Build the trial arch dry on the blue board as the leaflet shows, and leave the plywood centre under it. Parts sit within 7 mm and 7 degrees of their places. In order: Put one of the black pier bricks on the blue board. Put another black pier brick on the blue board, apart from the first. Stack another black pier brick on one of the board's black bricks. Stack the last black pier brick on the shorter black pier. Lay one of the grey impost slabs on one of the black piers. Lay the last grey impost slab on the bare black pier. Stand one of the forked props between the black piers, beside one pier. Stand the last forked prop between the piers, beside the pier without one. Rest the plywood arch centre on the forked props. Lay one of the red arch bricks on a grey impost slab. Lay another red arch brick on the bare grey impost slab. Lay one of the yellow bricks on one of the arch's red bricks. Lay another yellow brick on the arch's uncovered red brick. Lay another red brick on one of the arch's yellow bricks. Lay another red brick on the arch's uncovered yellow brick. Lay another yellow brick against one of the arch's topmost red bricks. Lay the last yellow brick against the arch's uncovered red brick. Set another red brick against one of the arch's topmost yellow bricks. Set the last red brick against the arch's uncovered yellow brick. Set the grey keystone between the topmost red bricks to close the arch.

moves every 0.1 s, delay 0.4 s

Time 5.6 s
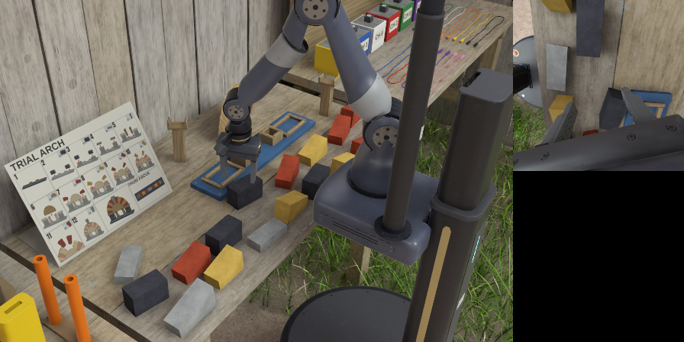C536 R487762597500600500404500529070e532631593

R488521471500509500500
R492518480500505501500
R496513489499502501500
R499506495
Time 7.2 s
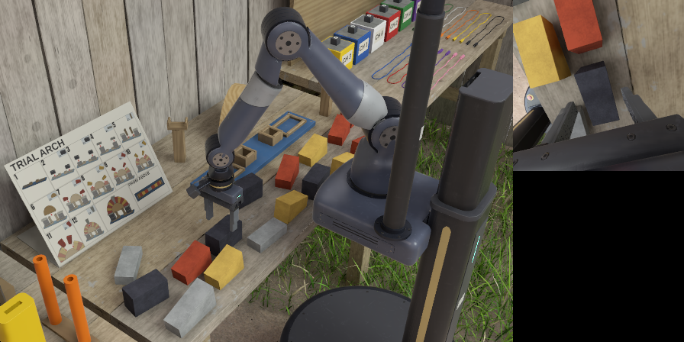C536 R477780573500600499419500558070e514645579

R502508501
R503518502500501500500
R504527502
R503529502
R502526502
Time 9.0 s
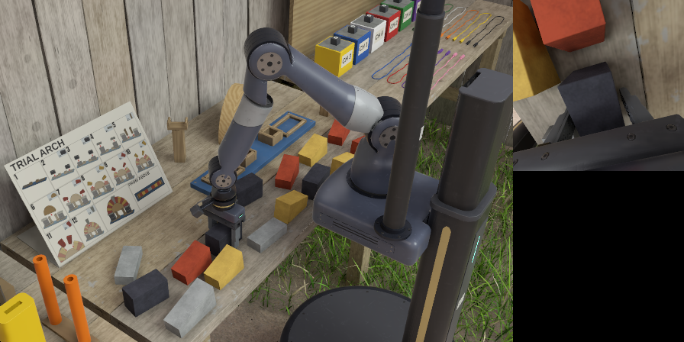C536 R478796574500600500419500559060e505657578

hold
R501495501
R501489501
R500477504
R499468508
R499461519501500501500
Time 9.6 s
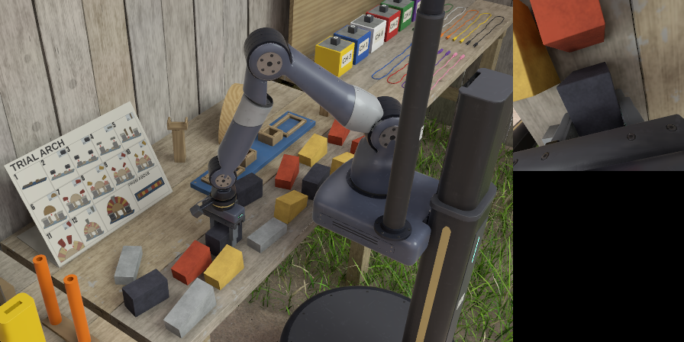C536 R478796574500600500419500559050e505657578

R499459530502500501500
R498463539502500501500
R498469545503500501500
R498476549
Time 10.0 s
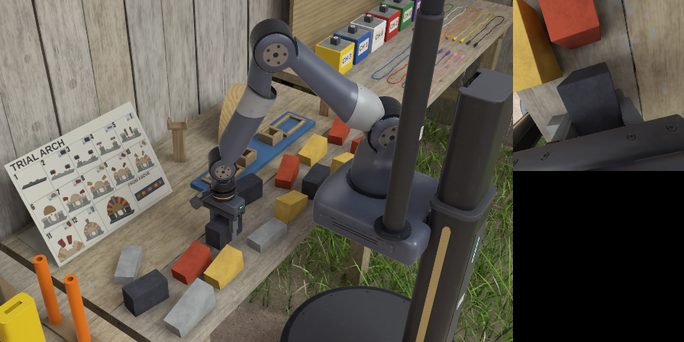C536 R478788576500600500419500559050e509651580

R498482552503500501500
R498488554503501501500
R498494554503501501500
R498501555503500501500
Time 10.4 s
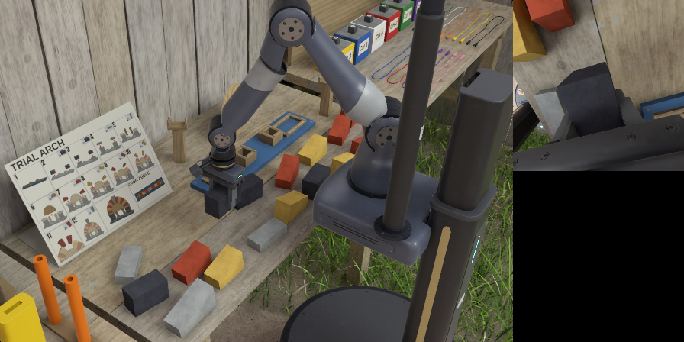C536 R477773592498600503419497559050e519641589

R498506555
R498512552502500501500
R498518550503500501500
R499522543503500501500
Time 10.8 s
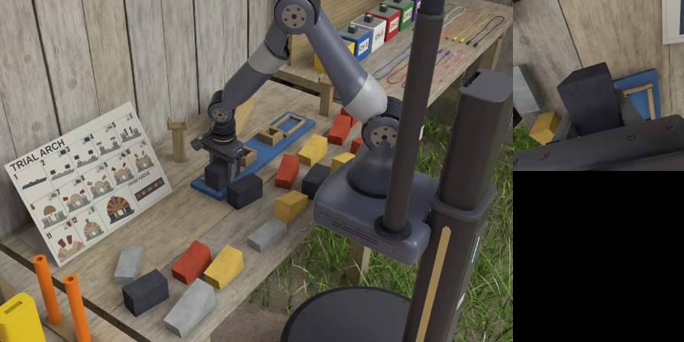C536 R476769614497600506420494560050e522639601

R499522535
R499518522
R499515513
R500508505
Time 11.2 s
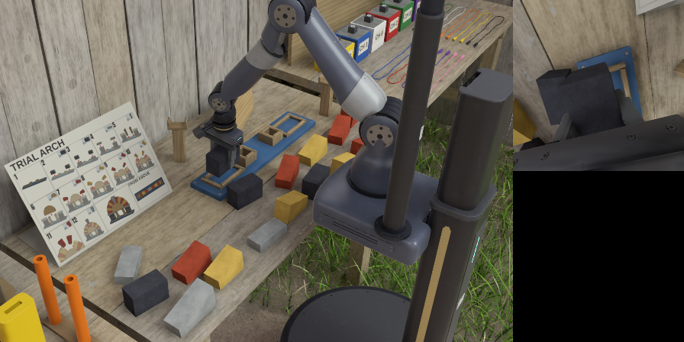C536 R475774637496600509420492559050e519645613

R501501501
hold
hold
hold
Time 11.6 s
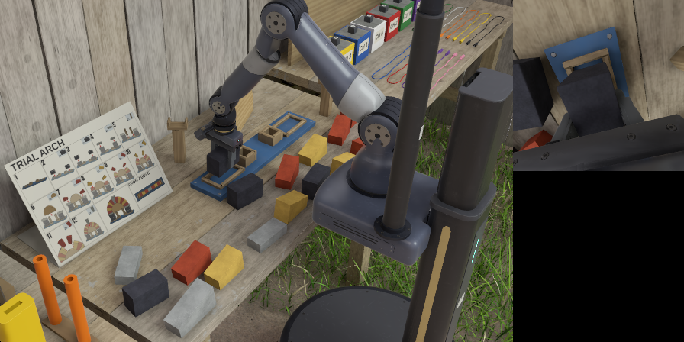C536 R474783648496599510420491559050e516653621

hold
R501497499
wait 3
R500500499501500500500
R500503499
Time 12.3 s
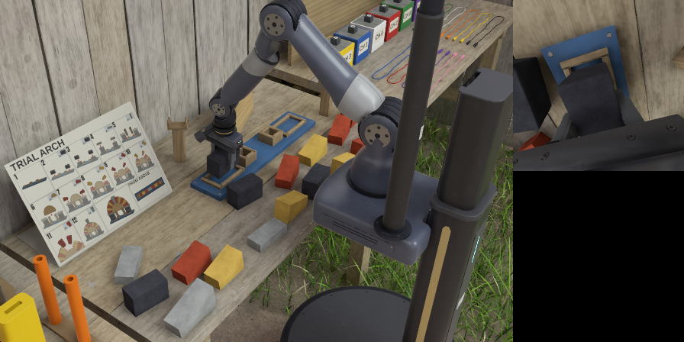C536 R474784648496599510420490559050e515654621

R501506499
R501506500
R502504498
R502501497499500500500
R502501497496500499500
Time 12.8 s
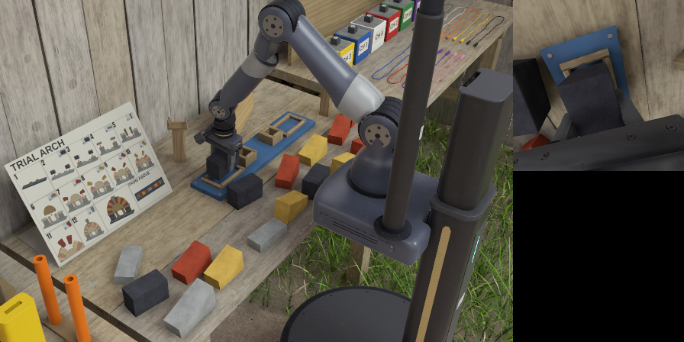C536 R474786648496599511420490559050e515655621

R501502499493500498500
R500503500493500498500
R500503501494500498500
R500502501
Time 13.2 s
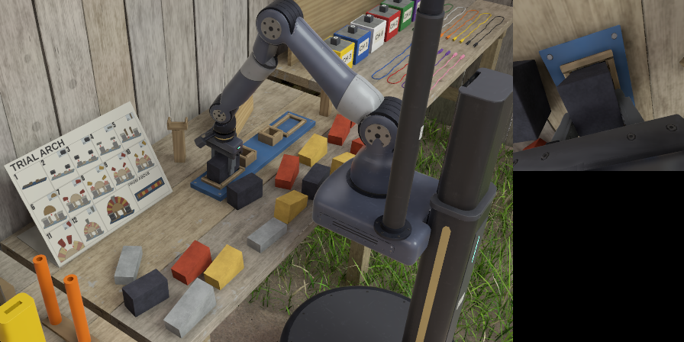C536 R474789647496599510420491559050e513656622

R501501500
R501499500500500500500
hold
hold
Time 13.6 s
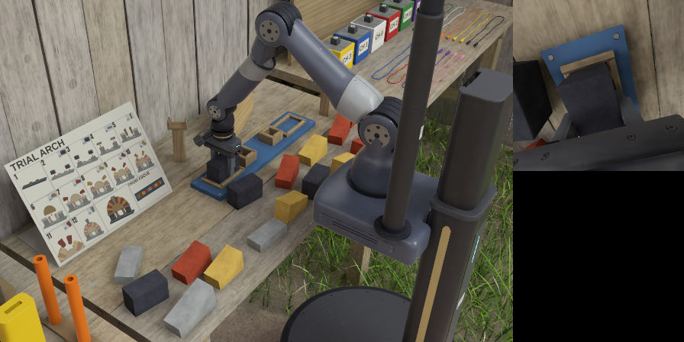C536 R474791647499600500420499560050e513660625

R501499500500500500516
hold
hold
hold
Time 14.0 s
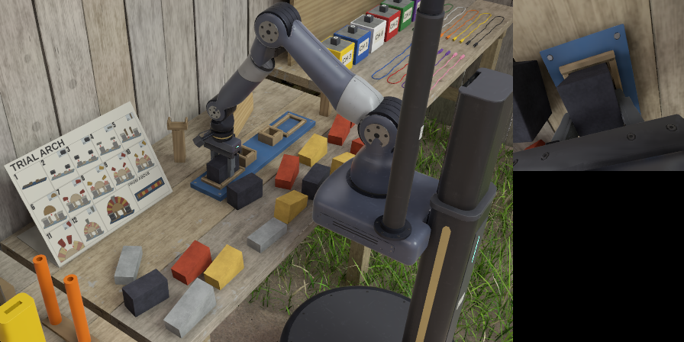C536 R474792647500600500420500560050e512661626

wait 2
R501495500
R501490500
R501482500
R502475499
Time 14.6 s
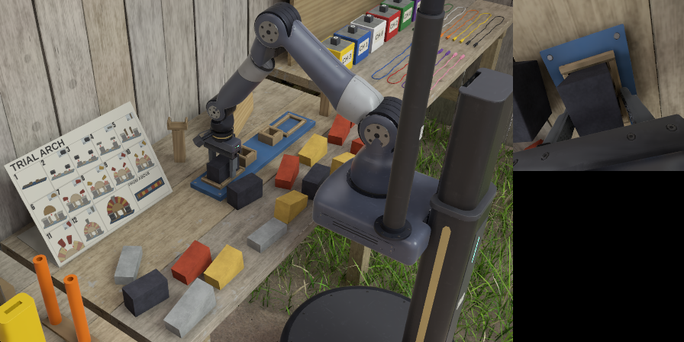C536 R474791647500600500420500560066e512661626

R504468496500502500500
R507464492500504500500
R513471483500506500500
R521480472500507500500
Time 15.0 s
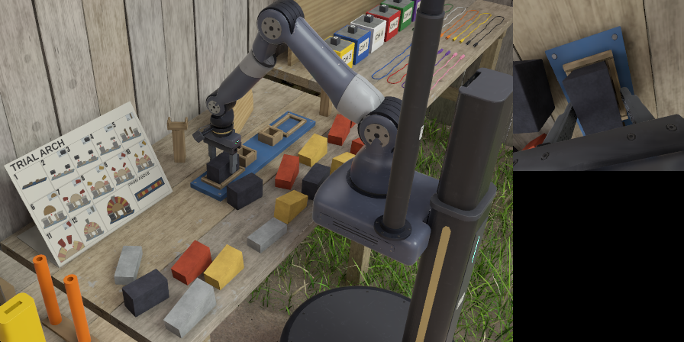C536 R474786647500600500420500560066e514658625

R525492465500507500500
R527501463500508500500
R524509467499507500500
R519513474499506500500
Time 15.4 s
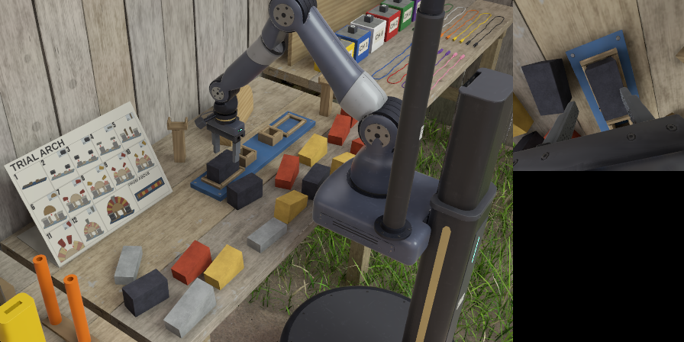C536 R478773642500600500424500565066e521647620

R513514484
R507512492500502500500
R504508496
hold
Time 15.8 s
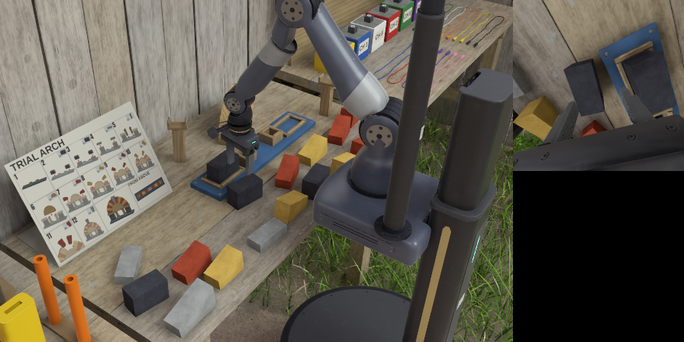C536 R489775627500600500431500573066e524641612

hold
R500499501
hold
hold
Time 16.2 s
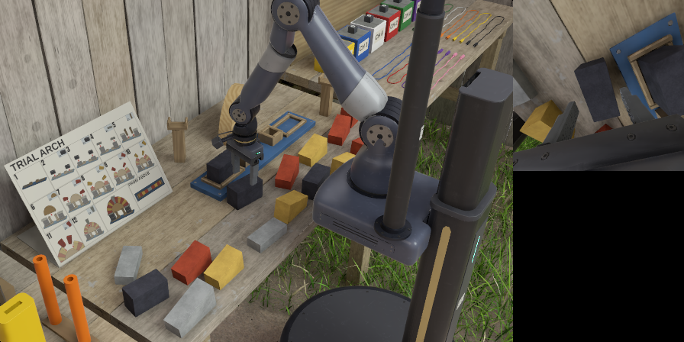C536 R491779623500600500434500575066e522642611

R501509500
R501519501
R501527501500500499500
R501529500
R501526500
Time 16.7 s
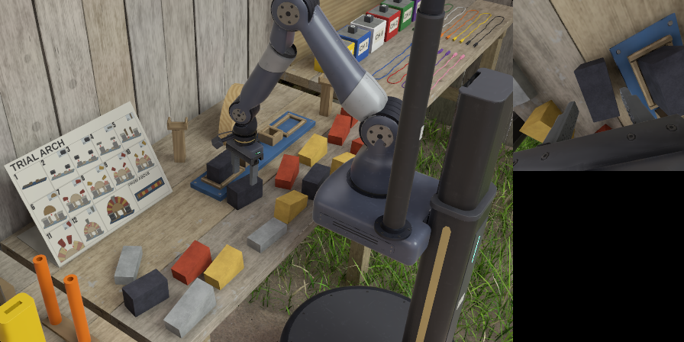C536 R491779623500600500434500575066e522643611

R500518500
R501511500
R501506500
hold
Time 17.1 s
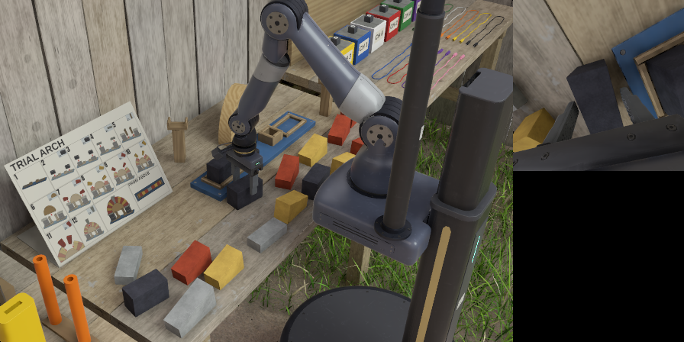C536 R491790624501600500434501575066e515651614

hold
R501499500500500501475
hold
hold
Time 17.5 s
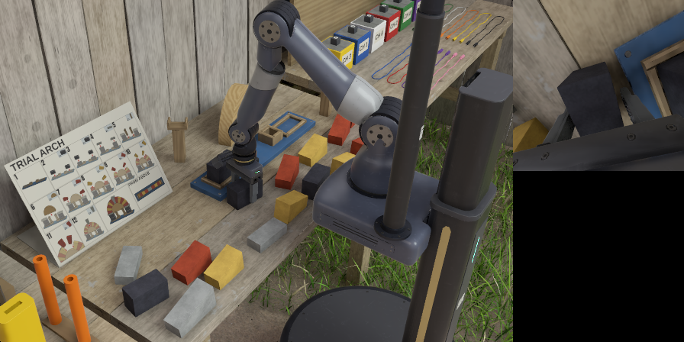C536 R491796624501600500434501575066e511656616

hold
hold
hold
hold
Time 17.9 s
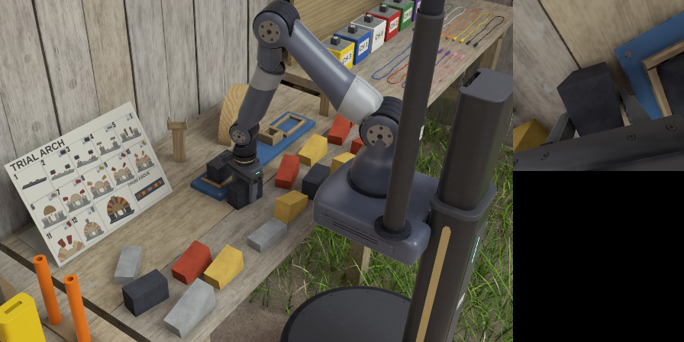C536 R491796624500600500434500575056e511656616

hold
R500495500
R500489501
R502479504
R504470509500499500500
R507462518500499501500
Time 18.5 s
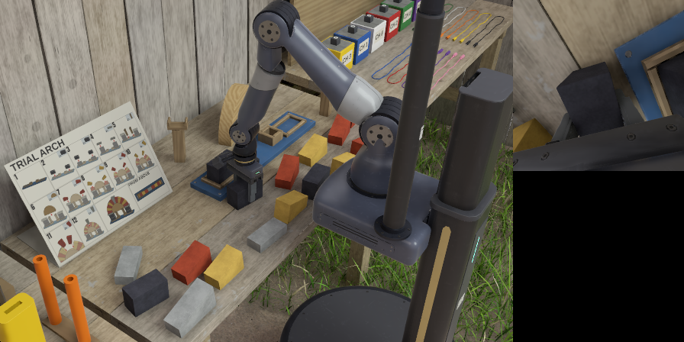C536 R491796624500600500434500575050e511656616

R511461528500498501500
R515464537500497501500
R516469540501497502500
R516473543501498502500
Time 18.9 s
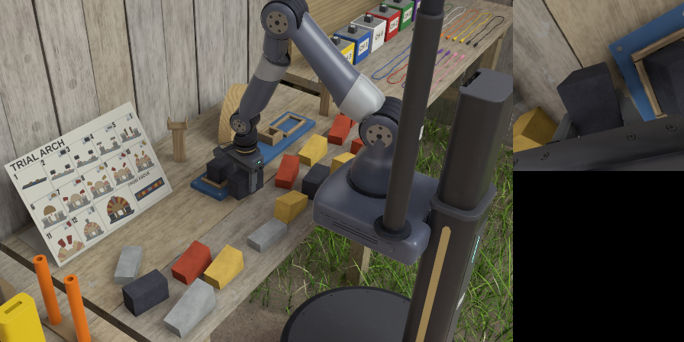C536 R492787626500600500433500574050e516650615

R517476545501497502500
R518480547
R518483548501497501500
R518487548500497502500
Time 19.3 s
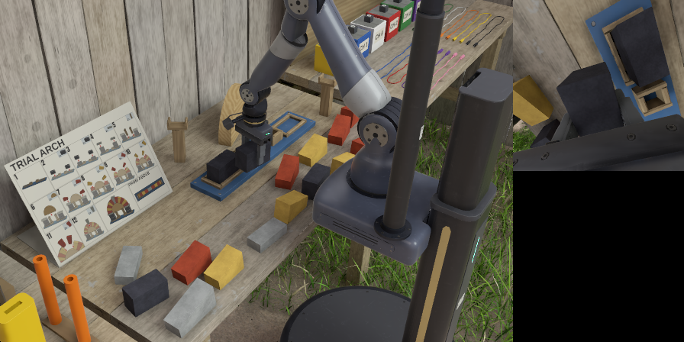C536 R498772642497600500430498572050e530640620

R519490550500497502500
R519494549501497502500
R519496549501497502500
R519500549501497502500
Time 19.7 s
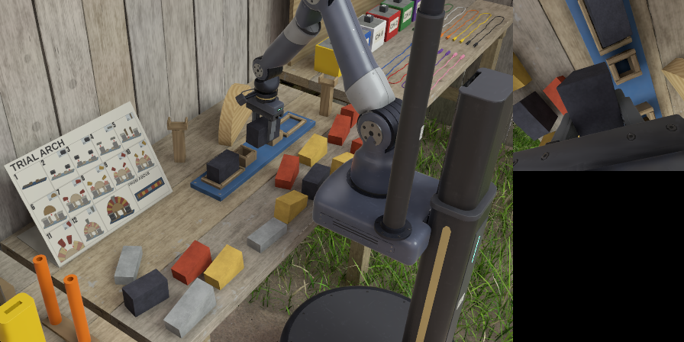C536 R505765663495600500427496568050e540637627

R518503548501497502500
R518508547
R518512546501498501500
R517517544501497502500
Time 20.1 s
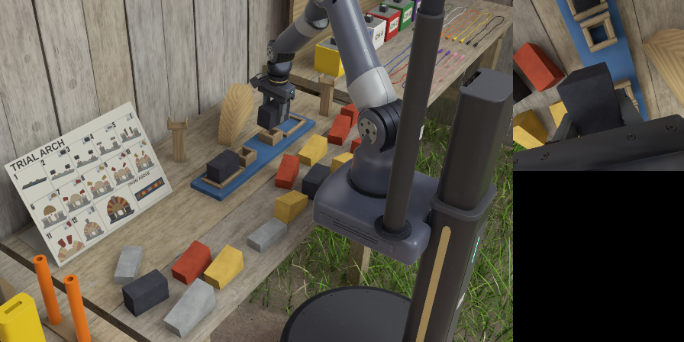C536 R513764685492600500424493565050e547640637

R516520540500497502500
R513524533500498502500
R510525525501499501500
R505521514
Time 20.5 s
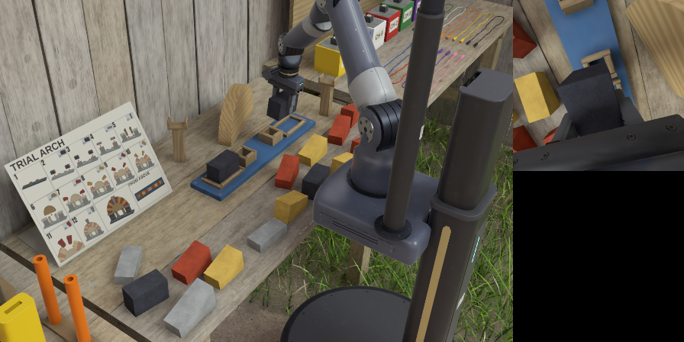C536 R521769706489599500422491562050e551649649

R502515506
R500507501
hold
hold
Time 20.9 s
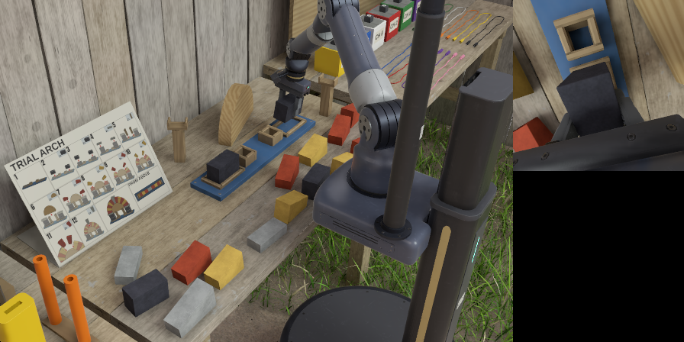C536 R526780719487599500420490560050e554662661

hold
hold
hold
hold
R500497498
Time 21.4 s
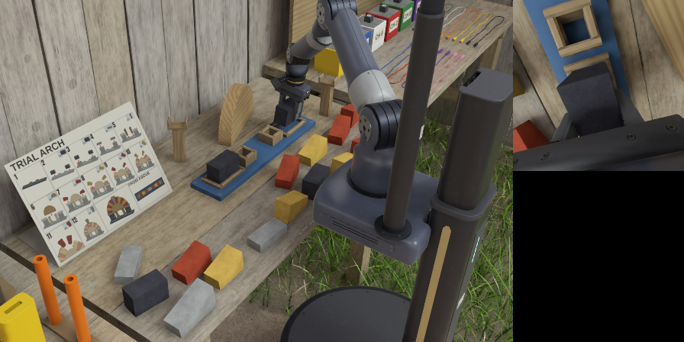C536 R526784720487599500421490560050e554666663

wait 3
R501500500
R501504501500499501500
R501507500
R501506499
R503503500
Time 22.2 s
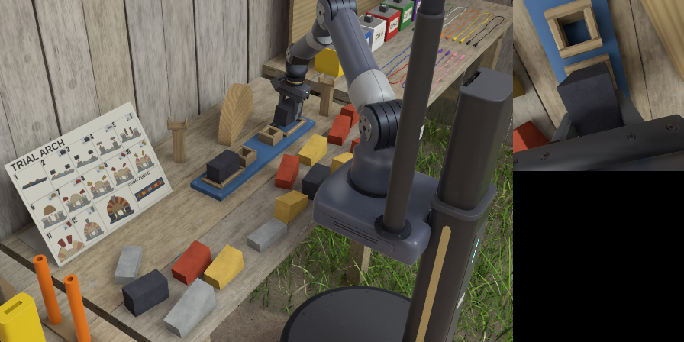C536 R526784720487599500421490560050e553666663

R504500500500500499500
R503501500500500495500
R501502499500500492500
R499503499500500492500
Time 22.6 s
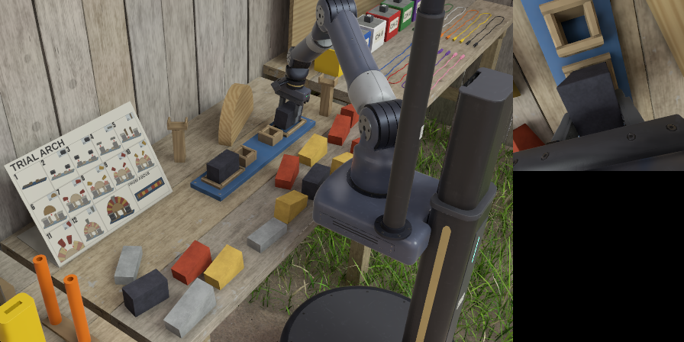C536 R526788720486599500420489559050e553669664

R499502500500500494500
R500501500500500496500
R500500499
hold
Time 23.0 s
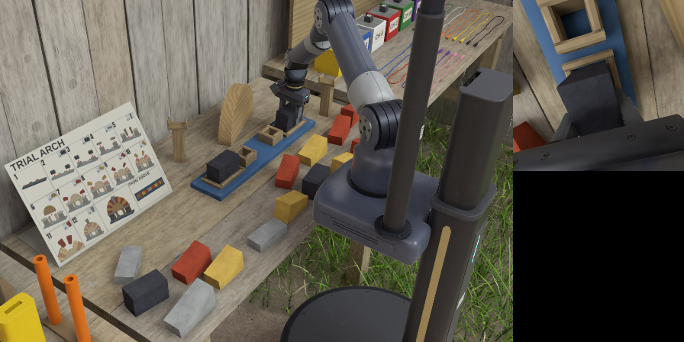C536 R527789720493600500420494559050e552671665

R500498499
hold
hold
R500499499500500500516
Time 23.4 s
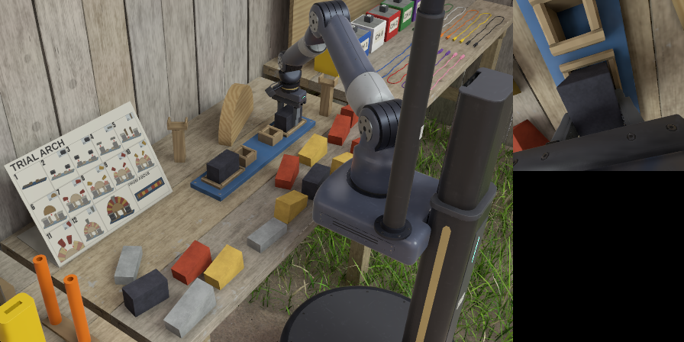C536 R527791720500600499419500559050e549673665

hold
hold
hold
hold
hold
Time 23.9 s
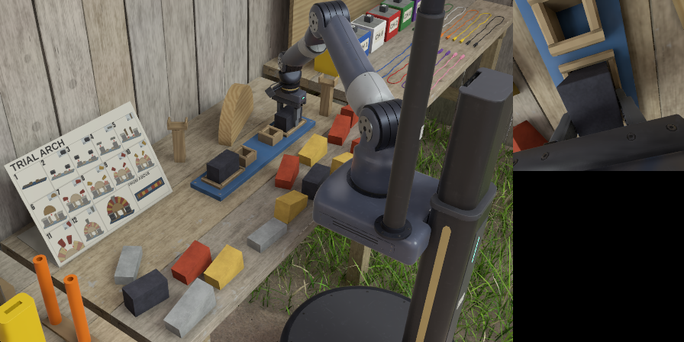C536 R527791720500600500419500559058e549673665

hold
R501494499
R501488499
R501479500
R501471498
R503464490499500501500
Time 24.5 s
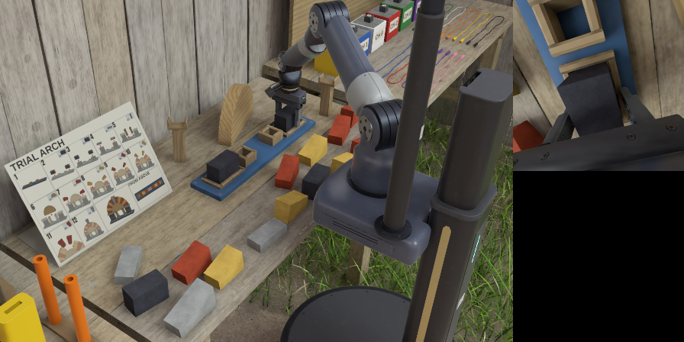C536 R527791720500600499419500559066e549673665

R505462479498499502500
R508467466497498502500
R511474455495498503503
R512482449494498504500
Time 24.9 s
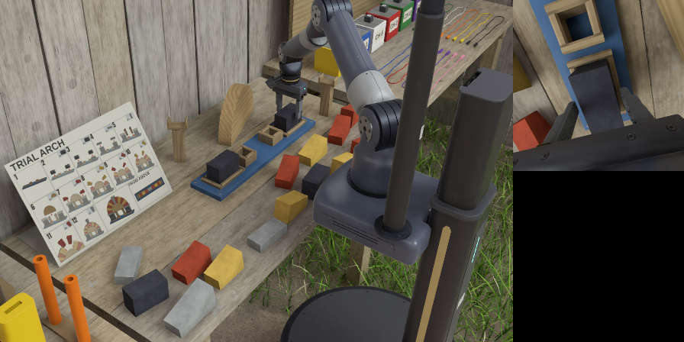C536 R527781720499600499419500559066e550668663

R513487448494497504500
R513492447494497503500
R513496446494497503500
R513500446494497504500
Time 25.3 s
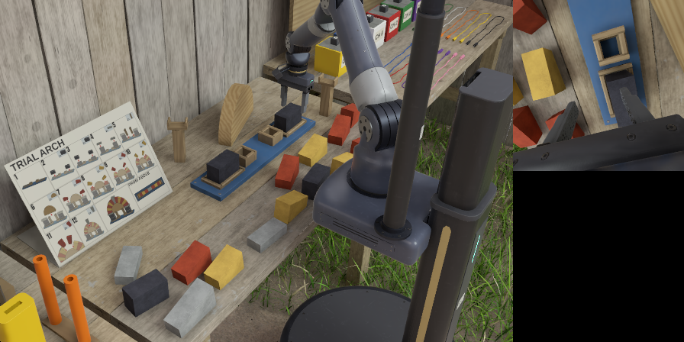C536 R531768704495600494418500557069e554652653

R512502447494498504500
R512505447494498503500
R512507447494497503500
R512511448493497503500
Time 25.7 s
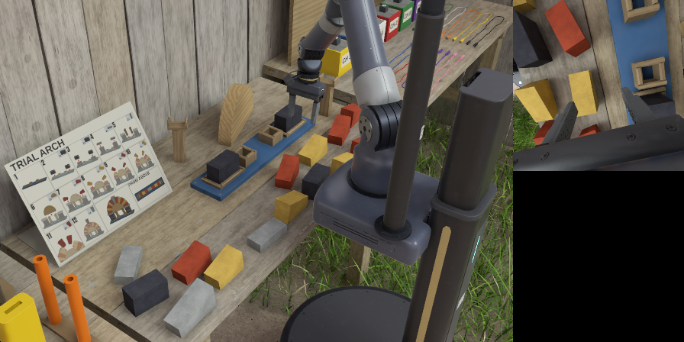C536 R536766681490598486415500553069e559641644

R512513449494497503500
R510515455495498503500
R508516463496499502500
R505516474
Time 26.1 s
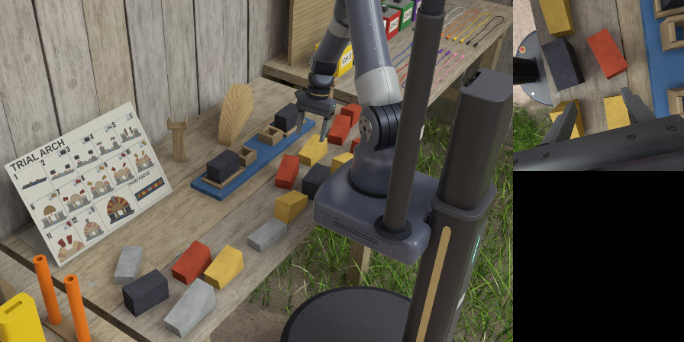C536 R541768657486596477414500550069e561636638

R503513484499499500500
R501507493
R500502498
hold
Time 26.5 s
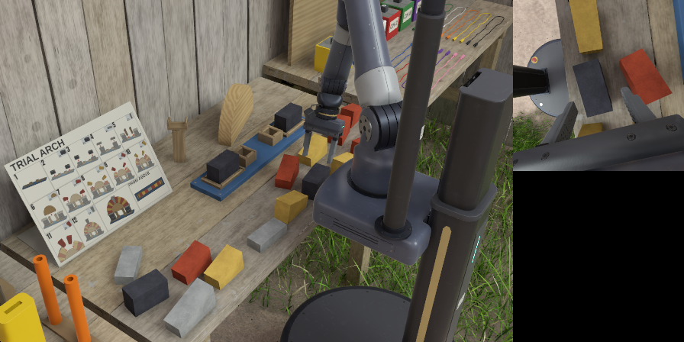C536 R545775639484594470412500548069e561637640

hold
hold
hold
R500500501
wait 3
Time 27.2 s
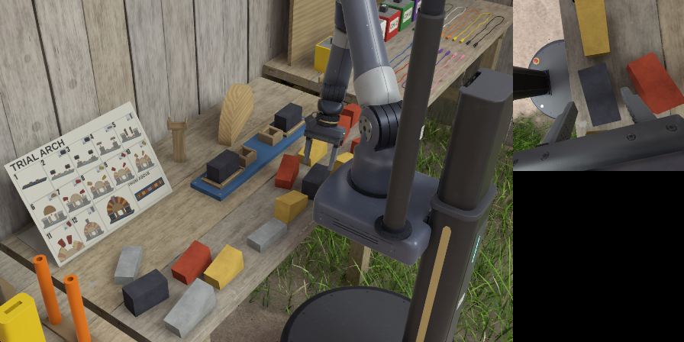C536 R545778637484594470412500547069e560639642

R500509498
R499520495
R498528493
R497530493
R497527494
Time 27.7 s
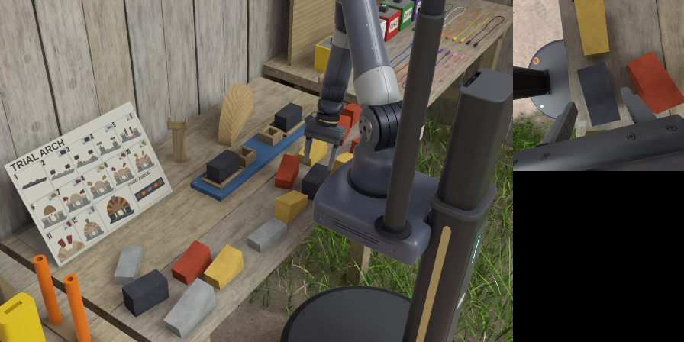C536 R545778637484594470412500548069e559640643

R498519495
R499511497
R499506499
R500502499
